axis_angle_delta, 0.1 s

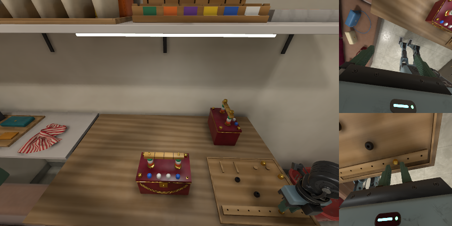R 279 -452 844, -1 0 -100, -15 -99 0, 25. L 289 301 1205, 0 0 -100, 0 -100 0, 110. Base. Head -7 37. Camera 153 -10 1408, 79 -10 -60, -12 -99 0

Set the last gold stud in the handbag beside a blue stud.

right position: 0.0 0.0 -1.8; rotation: -0.04 -0.86 -0.51 0.1
left position: 0.0 0.0 0.0
head: -0.1 0.0
